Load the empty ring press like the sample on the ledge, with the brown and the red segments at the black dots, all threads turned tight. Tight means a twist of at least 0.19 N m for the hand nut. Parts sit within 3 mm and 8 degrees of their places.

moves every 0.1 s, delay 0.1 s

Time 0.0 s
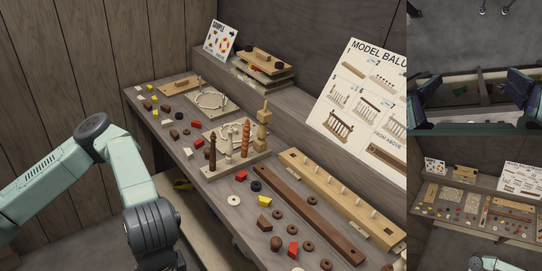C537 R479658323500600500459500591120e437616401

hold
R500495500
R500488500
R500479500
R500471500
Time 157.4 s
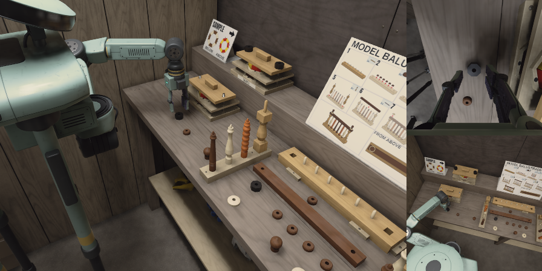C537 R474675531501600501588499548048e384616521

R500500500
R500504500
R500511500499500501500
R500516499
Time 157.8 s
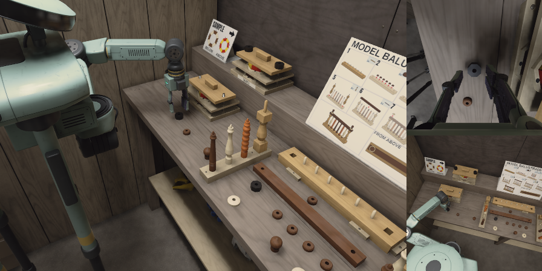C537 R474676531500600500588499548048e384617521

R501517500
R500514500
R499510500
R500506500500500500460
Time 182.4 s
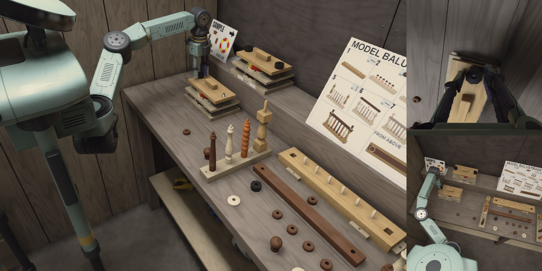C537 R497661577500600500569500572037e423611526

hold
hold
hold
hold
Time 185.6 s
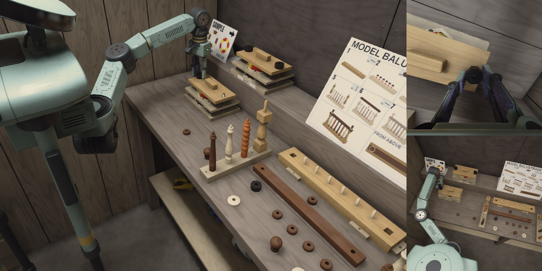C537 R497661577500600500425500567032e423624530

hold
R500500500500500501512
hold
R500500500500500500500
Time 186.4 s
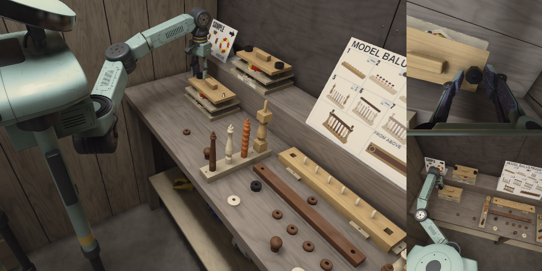C537 R497661577500600500427500569045e423623530

R500500500500481500500
R500500500500466500500
R500500500500453500500
R500500500500446500500
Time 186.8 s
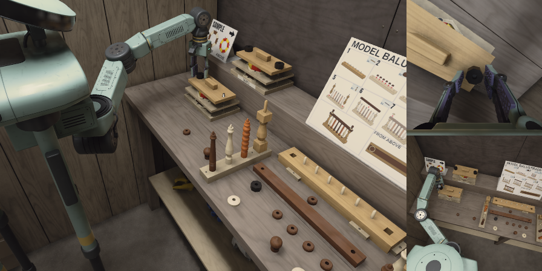C537 R497661577500600500408500538045e423623530

R500500500500443500500
R500500500500442500500
R500500500500442500500
R500500500500443500500
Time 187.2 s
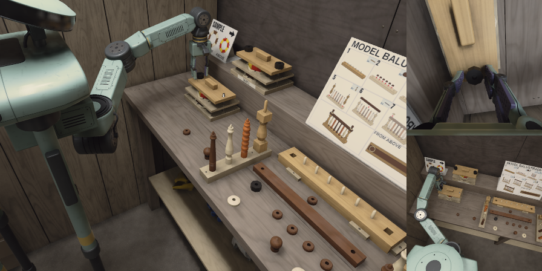C537 R497661577500600500410500457045e423622530

R500500500500442500500
R500500500500442500500
R500500500500443500500
R500500500500443500500
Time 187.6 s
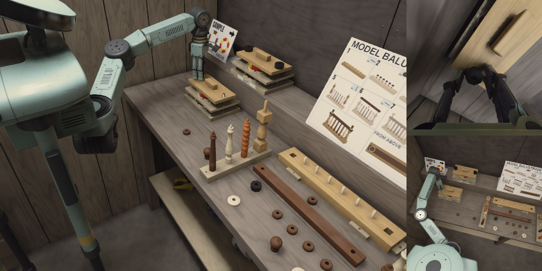C537 R497661577500600500473500404045e423620529

R500500500500443500500
R500500500500442501500
R499500500500442501500
R500500500500443500500
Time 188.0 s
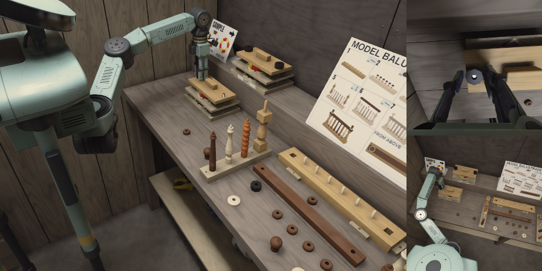C537 R497661577499600499554500416045e423618528

R500500500501442500500
R500500500501442500500
R500500500500442500500
R500500500500442500500
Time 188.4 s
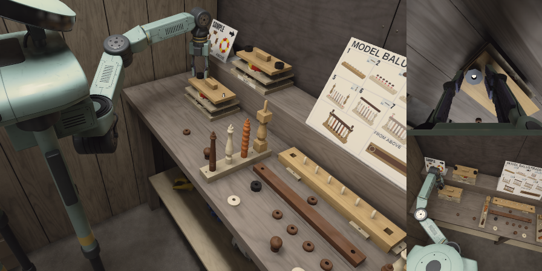C537 R497661577500600500597500474045e423615527

R500499500500442500500
R500500500500447500500
R500500500500458500500
R500500500500472500460
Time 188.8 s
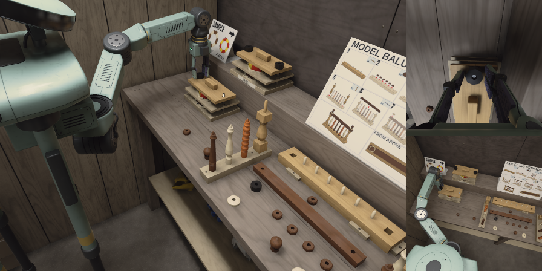C537 R497661577500600500580500560045e423612526

R500500500500487500460
R500500500500497500460
R500500500500500500461
hold
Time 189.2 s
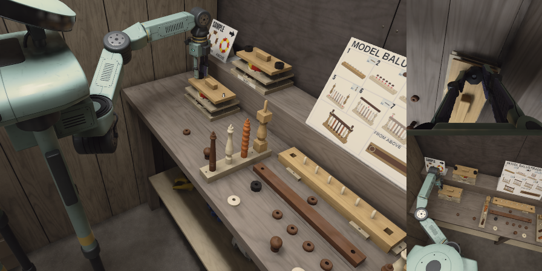C537 R497661577500600500568500573033e423611526

hold
hold
hold
R500500500500508500500
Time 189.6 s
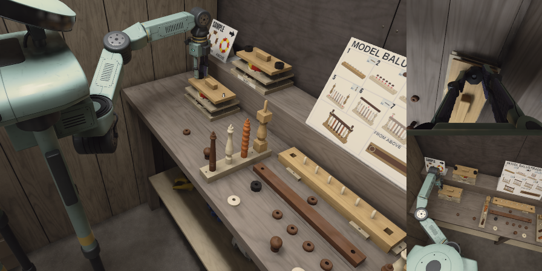C537 R497661577500600500568500573033e423611526

R500500500500520500500
R500500500500534500500
R500500500500548500500
R500500500500556500500
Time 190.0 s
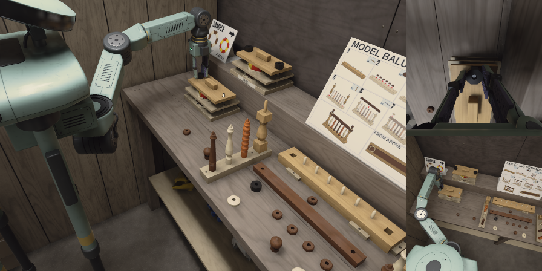C537 R497661577500600500586500552032e423612526

R500500500500558500500
R500500500500559500500
R500500500500560500500
R500500500499558500500
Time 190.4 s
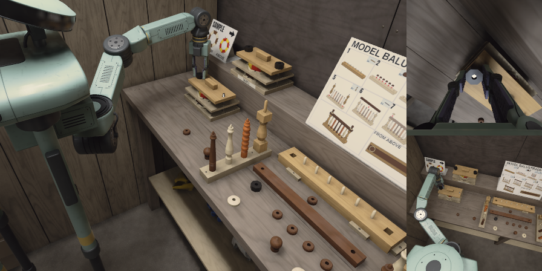C537 R497661577500600500596500470032e423615528

R500500500499558500500
R500500500500559500500
R500500500500560500500
R500500500499559500500
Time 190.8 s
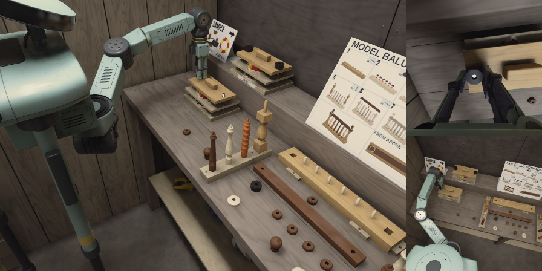C537 R497661577500600500529500404032e422618528

R500500500499558500500
R500500500499559500500
R500500500499559500500
R500500500499560500500
